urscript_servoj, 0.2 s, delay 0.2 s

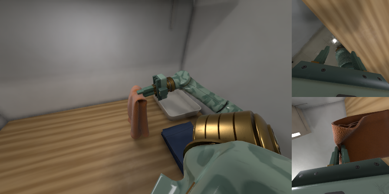R joints 153 127 -127 120 -66 71 -170, 393 -371 1059, 59 79 -17, -10 -14 -99, 9. L joints 118 57 -111 124 118 -92 92, 439 243 939, 9 -1 -100, -2 -100 1, 67. Torso joints 267. Base. Head -54 36. Camera 147 -71 1318, 47 -66 -58, -81 -58 0
servoj([2.6647, 2.2149, -2.2181, 2.1003, -1.1476, 1.2475, -2.9617]) # right
rq_move(234) # right
servoj([2.0663, 1.0007, -1.9340, 2.1622, 2.0559, -1.6079, 1.6030]) # left
rq_move(100) # left
set_torso([0.267])
set_base([0.000, 0.000, 0.0000])
set_head([-0.9494, 0.6203])

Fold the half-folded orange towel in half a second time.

servoj([2.6667, 2.2169, -2.2198, 2.0998, -1.1452, 1.2473, -2.9651]) # right
rq_move(241) # right
set_base([0.000, 0.000, -0.0004])
